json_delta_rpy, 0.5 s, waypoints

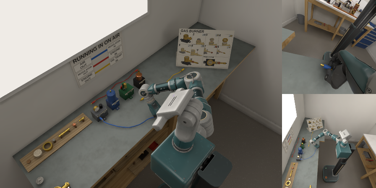R 395 -312 1, -6 -23 -97, -96 28 0, 0, tips 17 35 105, 19 56 107, 7 44 66, -9 40 59, -21 40 53. Base. Camera -106 364 1227, 46 -45 -77, -72 -69 -3

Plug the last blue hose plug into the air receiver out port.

{"arm": {"position": {"x": 18.0, "y": 20.7, "z": 44.2}, "rotation": {"roll": -0.2, "pitch": -2.8, "yaw": 12.5}, "grip": 0.01, "thumb": {"thumb_x": 2.1, "thumb_y": 6.9, "thumb_z": -2.8}, "index": {"index_x": 1.6, "index_y": -8.2, "index_z": -3.6}, "middle": {"middle_x": 0.0, "middle_y": 1.0, "middle_z": -3.4}, "ring": {"ring_x": -1.0, "ring_y": 1.0, "ring_z": -1.9}, "little": {"little_x": -0.1, "little_y": 1.2, "little_z": -2.3}}}
